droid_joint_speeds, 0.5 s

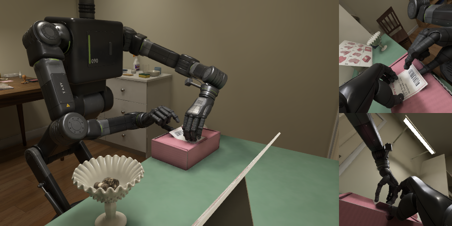R joints 32 11 -88 95 104 99 -76, 435 4 882, 94 -9 -34, 32 -23 92, 21, tips 16 22 124, 15 72 126, 7 44 73, -10 40 66, -22 39 60. L joints 71 19 -74 68 98 -67 -55, 512 -2 865, 0 0 -100, 11 99 0, 41, tips 16 -19 124, 21 -75 126, 4 -74 125, -12 -75 122, -28 -77 109. Torso joints 297. Base. Camera 883 -808 1209, -48 83 -29, 86 51 3

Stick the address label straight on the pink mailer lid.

[-0.23, 0.03, 0.05, 0.20, -0.23, -0.01, -0.17, 0.64, -0.002, -0.009, -0.002, 0.000, 0.000, 0.000, 0.000, -0.002, 0.002, 0.000, 0.000, 0.000, 0.000, 0.000, 0.000, 0.03, 0.01, 0.01, 0.02, 0.01, -0.02, 0.03, 0.58, 0.000, 0.000, 0.000, 0.000, 0.002, -0.003, 0.000, 0.000, 0.000, 0.000, 0.000, 0.000, 0.000, 0.000, 0.000, 0.000, 0.000, 0.000, 0.000]
